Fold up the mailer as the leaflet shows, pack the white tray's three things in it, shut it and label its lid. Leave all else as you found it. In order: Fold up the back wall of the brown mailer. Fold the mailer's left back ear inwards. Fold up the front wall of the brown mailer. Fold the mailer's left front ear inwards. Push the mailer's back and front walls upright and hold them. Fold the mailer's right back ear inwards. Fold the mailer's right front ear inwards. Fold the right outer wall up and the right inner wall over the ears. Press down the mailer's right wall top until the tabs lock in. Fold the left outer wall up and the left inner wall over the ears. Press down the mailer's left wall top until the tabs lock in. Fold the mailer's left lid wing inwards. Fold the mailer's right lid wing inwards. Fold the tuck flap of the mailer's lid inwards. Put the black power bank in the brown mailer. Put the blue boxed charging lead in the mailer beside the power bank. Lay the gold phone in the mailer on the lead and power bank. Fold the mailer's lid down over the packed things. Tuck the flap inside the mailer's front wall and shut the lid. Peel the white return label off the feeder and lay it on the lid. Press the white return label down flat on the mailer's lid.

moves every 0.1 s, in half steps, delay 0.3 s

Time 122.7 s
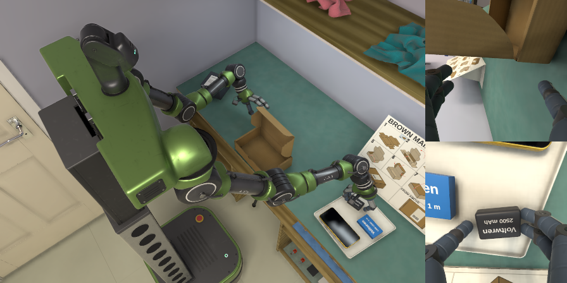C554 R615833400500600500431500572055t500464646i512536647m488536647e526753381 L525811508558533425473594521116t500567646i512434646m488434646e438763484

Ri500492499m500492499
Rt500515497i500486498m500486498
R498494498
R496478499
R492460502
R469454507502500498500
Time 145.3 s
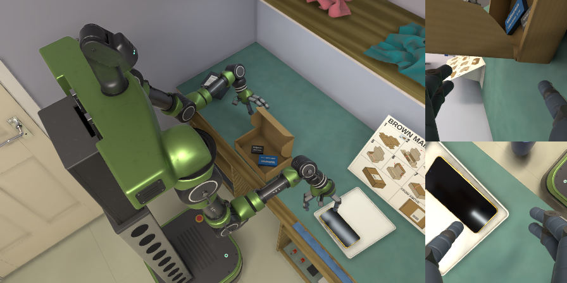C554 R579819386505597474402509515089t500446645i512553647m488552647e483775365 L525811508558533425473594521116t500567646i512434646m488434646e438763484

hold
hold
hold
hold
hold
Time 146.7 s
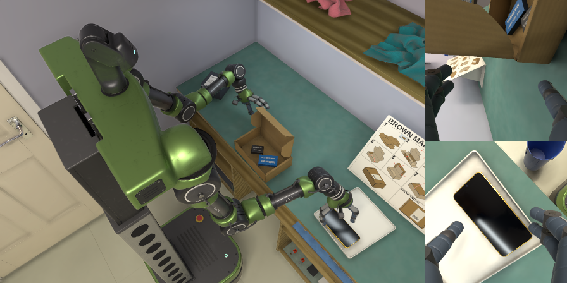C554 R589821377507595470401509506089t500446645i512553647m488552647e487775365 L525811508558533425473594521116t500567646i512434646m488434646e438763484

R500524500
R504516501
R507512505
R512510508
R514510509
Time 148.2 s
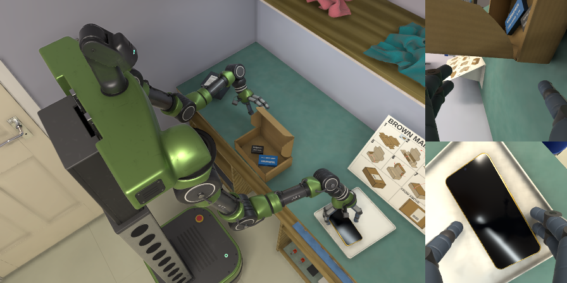C554 R596831381506595470400508505093t500445645i512553647m488557646e495772368 L525811508558533425473594521116t500567646i512434646m488434646e438763484

R542502523m500491501
R546502524
R546502524m500492501
R546500522m500492502
R544500523
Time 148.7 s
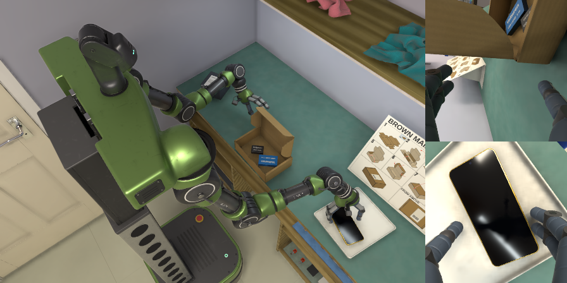C554 R601831384506595469400508505091t500445645i512553647m488555646e501770371 L525811508558533425473594521116t500567646i512434646m488434646e438763484

R544500523
R542496521
R535490517502502498500
R518478500510502500500m500496500
R500468482521504503500m500501499
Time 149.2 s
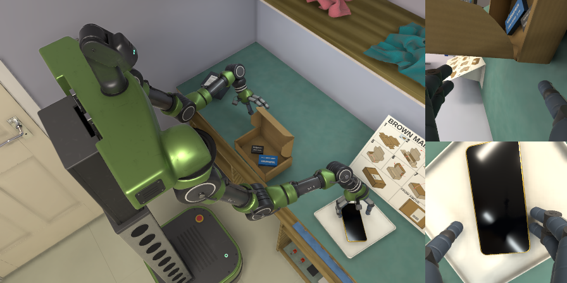C554 R611831389506595469400508505090t500445645i512553647m488552647e512764376 L525811508558533425473594521116t500567646i512434646m488434646e438763484

R486468454543504509500m500504499
R478476439554506512500m500505499
R483484451545504508500
R492490473m500502500
R496496493509500502500
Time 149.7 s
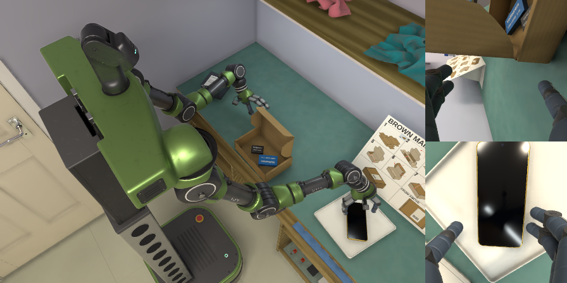C554 R613827387502599485400504509089t500445645i512553647m488551647e511766370 L525811508558533425473594521116t500567646i512434646m488434646e438763484

Rm500501500
hold
R498502498500502500500t500501500
R499520494500508500500t500505500i500497500m500497500
R500542490500516500500t500502500i500498500m500498500
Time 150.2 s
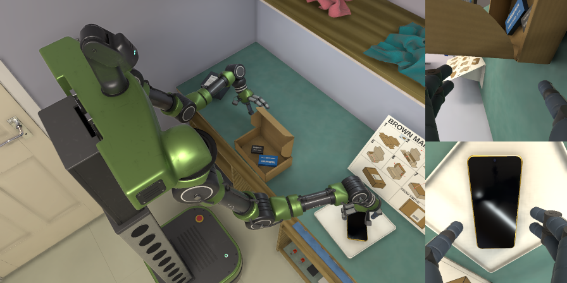C554 R611825383499600501401499510091t500445645i512553647m488553647e509767367 L525811508558533425473594521116t500567646i512434646m488434646e438763484

R500546492t500504500i500496500m500497500
R499538496t500499500i500499500m500499500
R498522498
Ri500501500
hold
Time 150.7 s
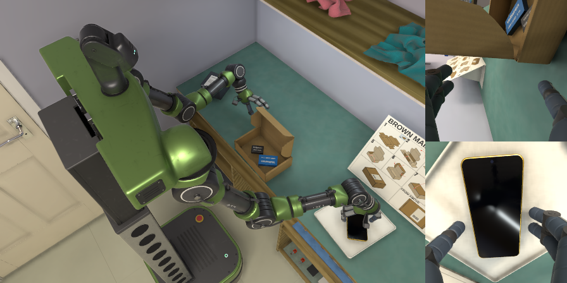C554 R612832381499600501401498517084t500449645i512551647m488551647e511766367 L525811508558533425473594521116t500567646i512434646m488434646e438763484

hold
Rm500501500
Rt500505500i500496500m500496500
Rt500512500i500488500m500488500
Rt500507500i500495500m500496500
Rt500512500i500491500m500491500
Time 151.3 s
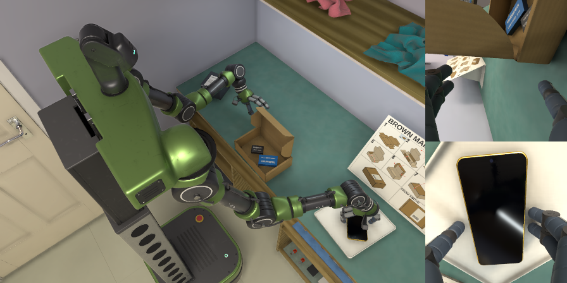C554 R612833381499600501402499517085t500448645i512550646m488551647e511766367 L525811508558533425473594521116t500567646i512434646m488434646e438763484

Rt500515499i500489500m500490500
hold
Rt500517498i500485499m500486499
hold
R496500499
R496482499
R488464503
R466452514500494498500
R434452525501488496500
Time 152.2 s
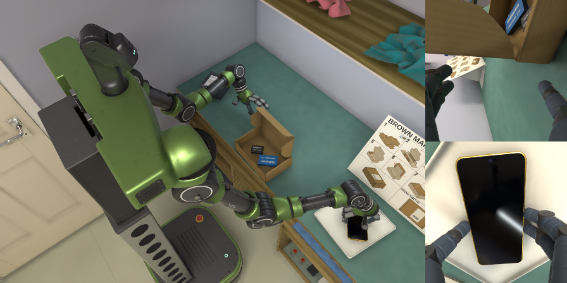C554 R611833381499600501402499517070t500457645i512544647m488544647e510766367 L525811508558533425473594521116t500567646i512434646m488434646e438763484

R404458538501484496500
R387462544501480496500
R378464548501478496500
R376466548501476496500
R374466551501476496500
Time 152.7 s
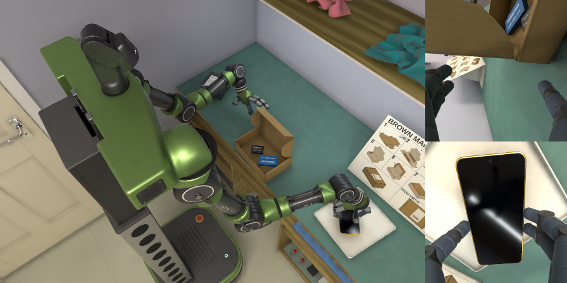C554 R597824387501600501400501509070t500457645i512544647m488544647e495772365 L525811508558533425473594521116t500567646i512434646m488434646e438763484

R374466551501478496500
R374466549501478496500
R374466549503478495500
R376468550503476495500
R376468552502476498500
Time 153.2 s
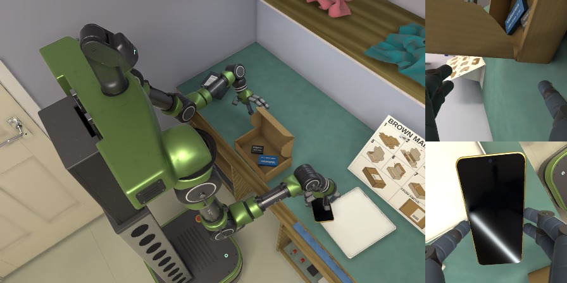C554 R570817398506600502401506492070t500457645i512544647m488544647e472777360 L525811508558533425473594521116t500567646i512434646m488434646e438763484

R382474559501474496500
R389480570501474496500
R398488582503470495500
R406494595503468495500
R414498601503466493500
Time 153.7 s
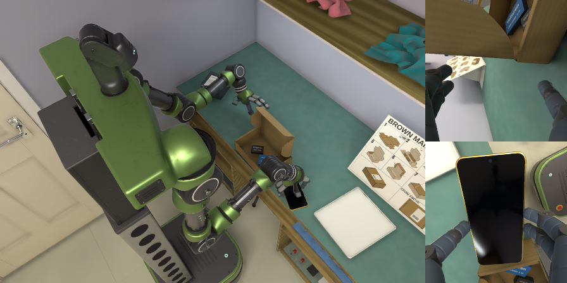C554 R544811411509600504404510473070t500457645i512544647m488544647e458776349 L525811508558533425473594521116t500567646i512434646m488434646e438763484

R421500606503468493500
R434502609503474495500
R451502611502480500500
R470502615
R485502616498494502500
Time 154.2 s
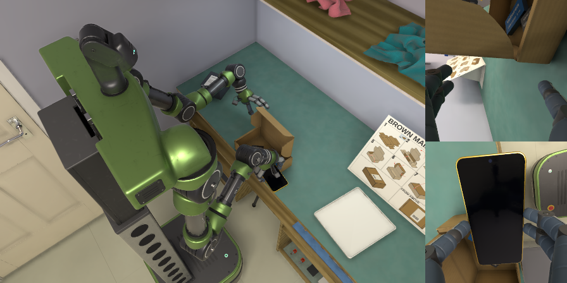C554 R526810432513599507413515452070t500457645i512544647m488544647e461776347 L525811508558533425473594521116t500567646i512434646m488434646e438763484

R495502616498498502500
R498500609499500504500
R498498574
hold
hold
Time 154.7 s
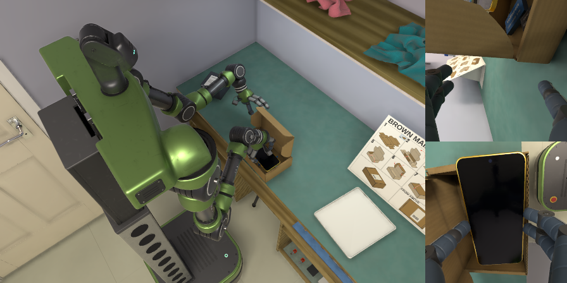C554 R522811458511599507416513448070t500457645i512544647m488544647e471776366 L525811508558533425473594521116t500567646i512434646m488434646e438763484

R500496498
hold
R500502500
R502526500497498505500
R504550501494498510500
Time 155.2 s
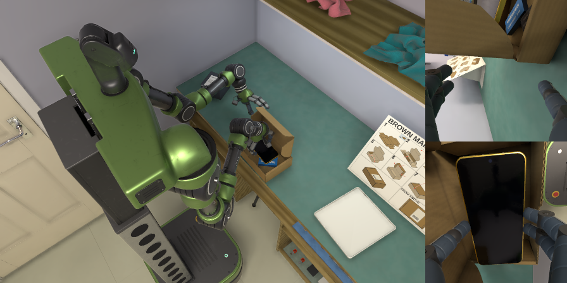C554 R522811462510599507416512448070t500457645i512544647m488544647e472776370 L524811508558533425473594521116t500567646i512434646m488434646e438763484

R504564501492500512500
R504564501492500512500
R504556501494500510500
R504546501495500507500
R502532502497500505500
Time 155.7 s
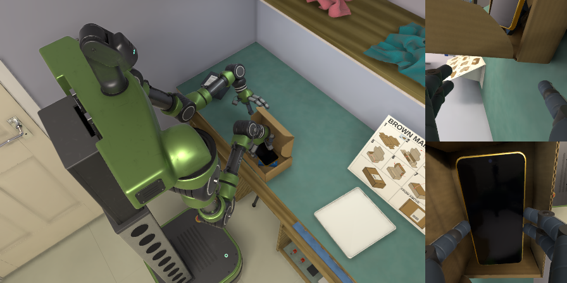C554 R523821463504600503415505447070t500457645i512544647m488544647e473775372 L525811508558533425473594521116t500567646i512434646m488434646e438763484

R502522500
hold
hold
hold
hold
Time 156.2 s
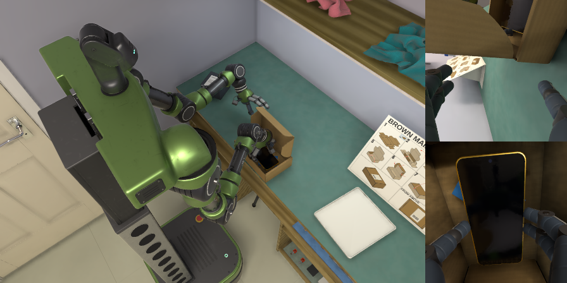C554 R524829463500600500415500447070t500457645i512544647m488544647e475775374 L525811508558533425473594521116t500567646i512434646m488434646e438763484

hold
hold
R499500496
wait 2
Rt500508500i500493500m500493500 Li500501500m500502500
Rt500501500i500500501m500500501 Lt500491502i500508502m500508502
Rt500499500i500501500m500502500 Lt500497500i500504500m500503500
Rt500497500i500502500m500502500 Lt500493501i500506501m500507501
Rt500496500i500503500m500503500 Lt500482501i500514501m500515501
Ri500503500m500503500 Lt500499500i500501500m500501500
